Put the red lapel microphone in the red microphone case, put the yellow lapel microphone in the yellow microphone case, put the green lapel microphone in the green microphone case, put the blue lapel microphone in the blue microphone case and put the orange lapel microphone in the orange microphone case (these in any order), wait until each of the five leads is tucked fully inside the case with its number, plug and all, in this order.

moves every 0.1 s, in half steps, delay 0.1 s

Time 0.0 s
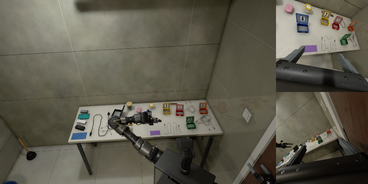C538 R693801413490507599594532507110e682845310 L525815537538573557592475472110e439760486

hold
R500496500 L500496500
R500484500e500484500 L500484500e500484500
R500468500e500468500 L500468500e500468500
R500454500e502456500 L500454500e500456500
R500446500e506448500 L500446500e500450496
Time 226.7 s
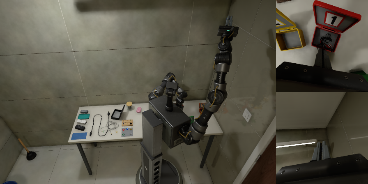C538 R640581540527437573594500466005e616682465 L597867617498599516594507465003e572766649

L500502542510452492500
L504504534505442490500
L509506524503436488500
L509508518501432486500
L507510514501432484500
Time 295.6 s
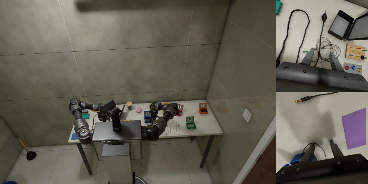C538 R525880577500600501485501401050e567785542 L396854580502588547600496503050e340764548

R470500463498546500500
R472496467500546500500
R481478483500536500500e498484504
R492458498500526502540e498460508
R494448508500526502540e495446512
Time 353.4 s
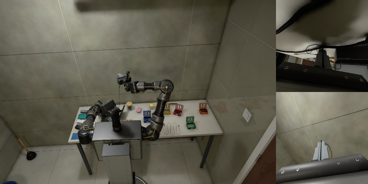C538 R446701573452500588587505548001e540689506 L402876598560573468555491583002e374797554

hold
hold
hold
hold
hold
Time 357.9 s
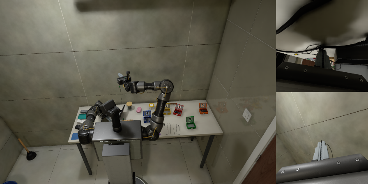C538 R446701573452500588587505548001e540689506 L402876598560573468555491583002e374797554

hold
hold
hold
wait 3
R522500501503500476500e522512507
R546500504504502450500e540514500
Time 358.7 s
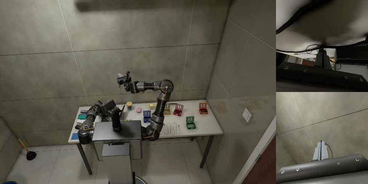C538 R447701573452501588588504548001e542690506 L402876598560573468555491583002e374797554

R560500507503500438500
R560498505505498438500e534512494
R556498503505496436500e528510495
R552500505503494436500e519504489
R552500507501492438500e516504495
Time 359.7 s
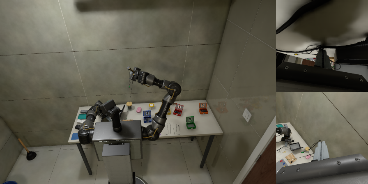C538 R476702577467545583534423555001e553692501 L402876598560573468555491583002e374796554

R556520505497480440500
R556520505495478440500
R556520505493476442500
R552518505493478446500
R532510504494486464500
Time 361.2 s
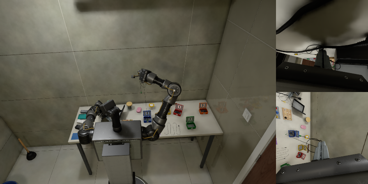C538 R495722578485568572469428562001e557694499 L402876598560573468555491583002e374797554

R546560466492502502500e556530489
R542558454492506504500
R525556443489520517500
R505554440486534531500
R485554439484544539500
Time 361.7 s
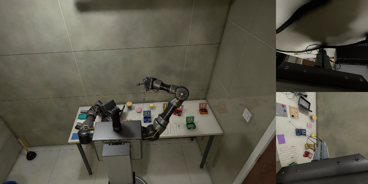C538 R504738567486572568482430569001e569700496 L402876598560573468555491583002e374797554

R471556443484548541500
R458556452484548543500e478484503
R448556463484550543500e463478512
R443554477484550543500e449476525
R437556491484550541500e440478539
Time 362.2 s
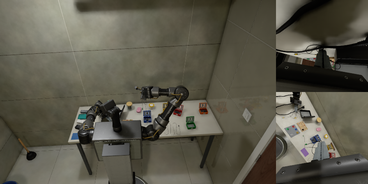C538 R495752555487575565538444573001e562696498 L402876598560573468555491583002e374797554

R438556507484550541500e432482549
R441554521484550541500e433492555
R450552533486550541500
R458554542486550539500
R473554551486552539500
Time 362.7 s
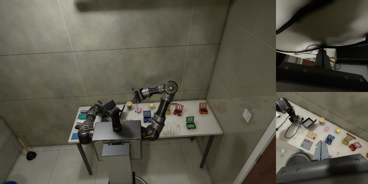C538 R480767559487579560582475551001e545695513 L401876598560573468555491583002e374797554

R483554559486554537500
R499554562486552537500
R513552559486552535500e506542548
R529552555486554535500e520544539
R540554548484556535500e532548534
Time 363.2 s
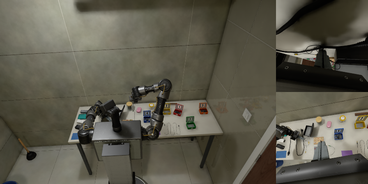C538 R478781574489583555599509506001e543705528 L402876598560573468555491583002e374796554

R550554538484554533500
R557554525484554531500
R563554509483556529500
R564554495483558529500
R559554479483558527500
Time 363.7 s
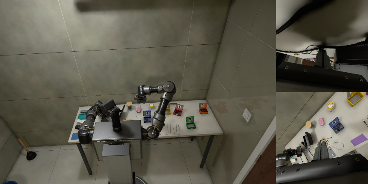C538 R492796581490588547583534455001e556718532 L402876598560573468555491583002e374797554

R554556465481560527500e544530492
R542556452481560525500
R529554444483562523500
R515554439483562523500
R501556436483562523500
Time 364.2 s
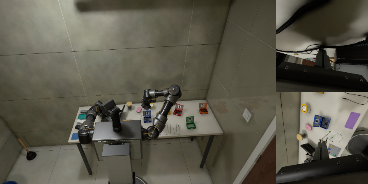C538 R503810570492592538537538415001e564725532 L402876598560573468555491583002e374797554

R485556439483562521500e471510525
R469556443483564519500e450506539
R456556454483564517500e432510549
R446556465483564517500e424516552
R441556479485564515500e419522554
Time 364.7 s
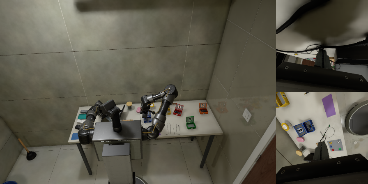C538 R497825556494596528478526406001e551729542 L402876598560573468555491583002e374796554

R440554493485564515500e420530548
R438554507485564513500
R443554521487562511500
R457552530488550509500
R472550535488538507500
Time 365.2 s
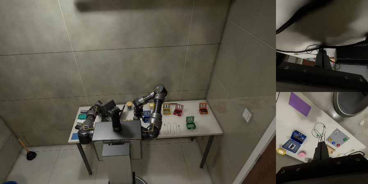C538 R481840557497598518429511431001e533739553 L401876598560573468555491583002e374797554

R490550539490522502500
R504548538490506500500
R516548537492500498500
R522548533492500498500e508532506
R527550527492500498500
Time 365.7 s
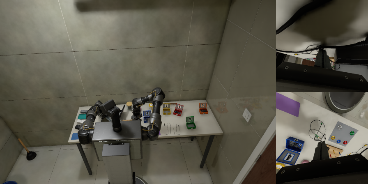C538 R481853567498600509420504440001e533751556 L402876598560573468555491583002e374797554

R533548522492500498500
R537548518492500498500
R539548518494500498500
R537546516496500498500
R533544514496500500500
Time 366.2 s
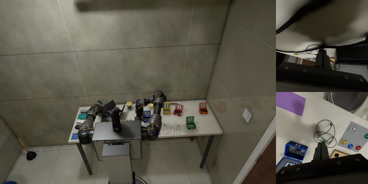C538 R490866573500600502420501440001e537760557 L402876598560573468555491583002e374796554

R533542510498500500500e526544497
R532540506e532544494
R530538505e528544493
R524532505e524542493
R514518503e518528493
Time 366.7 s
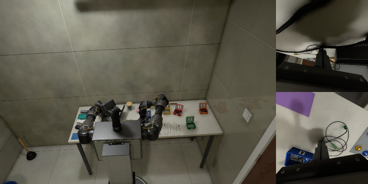C538 R498876575500600500420500440001e544771556 L402876598560573468555491583002e374797554

hold
hold
hold
hold
R500500500
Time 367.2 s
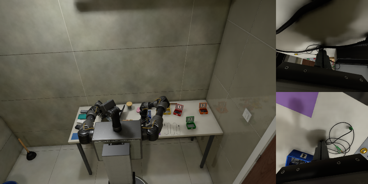C538 R499878575500600500420500440001e545773555 L402876598560573468555491583002e374797554

hold
hold
hold
hold
hold
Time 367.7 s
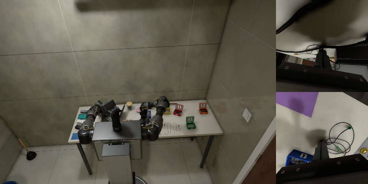C538 R499878575500600500420500440001e545773555 L402876598560573468555491583002e374797554

hold
hold
R500500500500500500519
hold
hold
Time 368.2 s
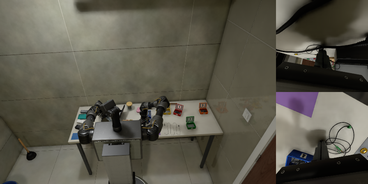C538 R499878575500600500420500440002e545773555 L402876598560573468555491583002e374797554

hold
hold
hold
hold
R498490498
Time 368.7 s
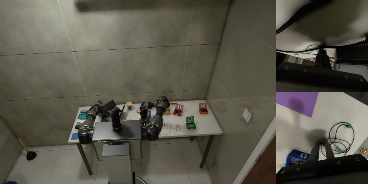C538 R499878575500600500420500440020e545773555 L402876598560573468555491583002e374797554

R496478498
R494470498
R494470498
R494470496
R496472496
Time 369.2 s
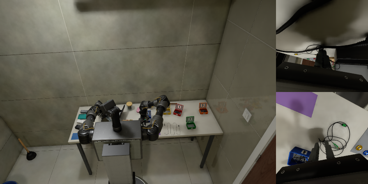C538 R498872575500600501420500440020e545768555 L402876598560573468555491583002e374797554

R498484498
R498494500
hold
hold
hold
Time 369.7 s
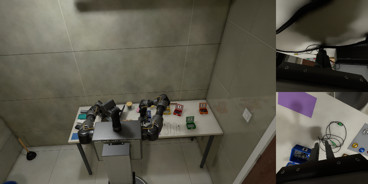C538 R498869575500600500420500440020e545767555 L402876598560573468555491583002e374797554

hold
hold
hold
hold
hold
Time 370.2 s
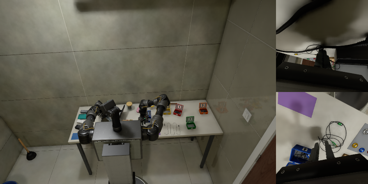C538 R498869575500600500420500440020e545767555 L402876598560573468555491583002e374797554

hold
hold
hold
hold
hold
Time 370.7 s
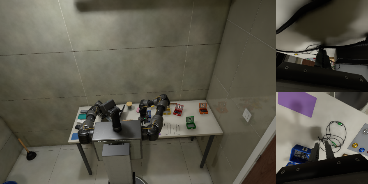C538 R498869575500600500420500440020e545767555 L402876598560573468555491583002e374797554

R496484496500480500500 L508496494508498508500
R492468492500460500540 L515490485513500515500
R488466491500444500540e490462500 L517482475515504521500e432462499
R487474489500436500540 L515480475515504521500e407474489
R486484491500430500540 L513472483519504521500
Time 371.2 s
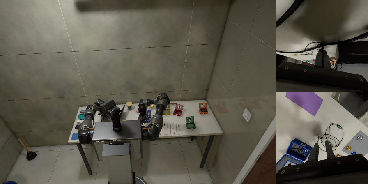C538 R496864573500600500442500419037e544761555 L405874594551582475557489582002e361790553

R488494493500428500540 L513472485519504519500
R492502492500430500540 L515470485519506521500
R492502492500430500538 L515468483517506521500
R490502493500430500500e482484503 L513466481517508521500
R488500493500430500500 L509464484519508521500e490458502
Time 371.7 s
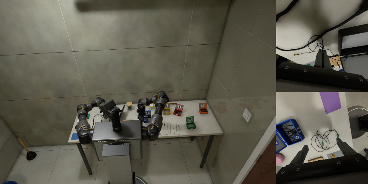C538 R493863571500600500502500400108e540758556 L408867590534593488563487577002e350784551

R488500491502428500500 L509464484519508521500e500450506
R490500491502428500500 L511462483517510521500e512448509
R492504490500430500500e494506502 L513464481515510521500e520452509
R490502493500430500500e498516502 L513460485517508519500e520444509
R490502493500430500500 L509458486517508517500e514444505
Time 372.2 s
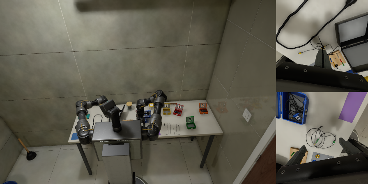C538 R490863569500600500562500422110e537757557 L411857586515599502571488569002e352771553

R490502493500430500500 L507456484517510513500e516448503
R488502491500430500500 L507452484518510509500e510444500
R488500493500432500500 L507448486520510505500e504446496
R492502492500444500500e496508502 L505452484518510503500e492456490
R494500496500458500500e506516500 L507446486520510501500e490456491
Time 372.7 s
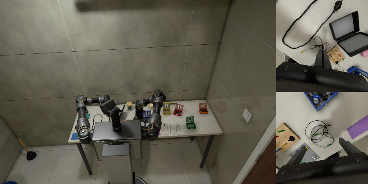C538 R487864567500600500596500473110e534756557 L413845582507598518578483561002e354757552

R498502498500478500500 L507446488520510501500e491448488
L505446488520510501500e495440486
L505446488520510499500e499448486
L505442488520510499500e493454484
L505434488522512499500e493454482
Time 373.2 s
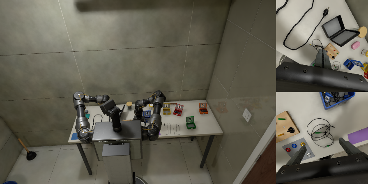C538 R487864567500600500599500487110e534758557 L415831579509593536583473549002e352744549

L505426488526512499500e493446478
R500498498 L505422486528512499500e499428470
L503420486530510499500e500424466
L503418486528510499500e498432466
L503422488528510499500e498444468
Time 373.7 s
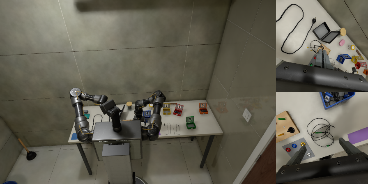C538 R487864567500600500599500486110e534758557 L416811575515582556587462533002e351727541

L504434492524508499500e501452472
L504446494520506499500e505454472
L502468496512504499500e505468480
hold
hold
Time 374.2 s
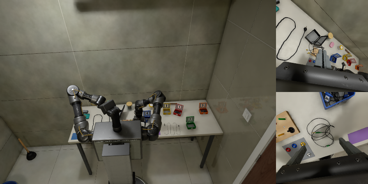C538 R487864567500600500599500486110e534758557 L416797573519571568588457520002e352717535

hold
hold
R500500500
hold
hold
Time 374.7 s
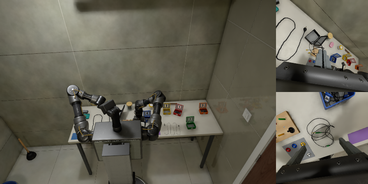C538 R487864567500600500599500486110e534758557 L416797574519571568588457520002e352718535

hold
hold
hold
hold
hold
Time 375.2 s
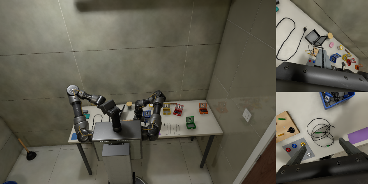C538 R487864567500600500599500486110e534758557 L416797574519571568588457520002e352718535

hold
hold
hold
hold
hold
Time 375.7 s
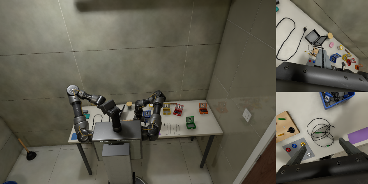C538 R486864567500600500599500486110e534758557 L416797574519571568588457520002e352718535

hold
hold
R500520500
R500540500
R500554500
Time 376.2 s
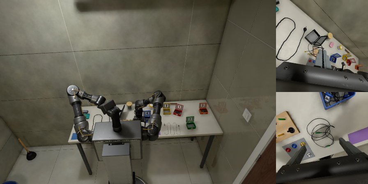C538 R487867567500600500599500486110e534761558 L416797573519571568588457520002e352718535

R500556500e500554504
R500548498e506556502
R502536498e506546500
R502518500e502522500
hold
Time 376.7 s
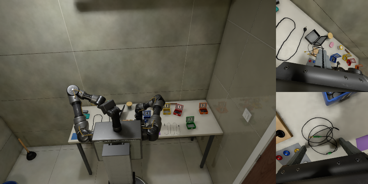C538 R487878567500600499599500486110e534772558 L416797574519571568588457520002e352717536

R498500500
hold
hold
R500504500
R500508500
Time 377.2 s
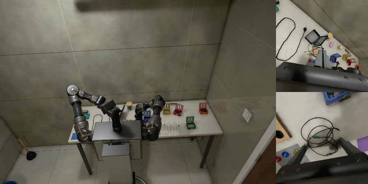C538 R487879567500600500599500486110e534772558 L416797574519571568588457520002e352717536

R500510500
R500508500
R500500500
hold
hold
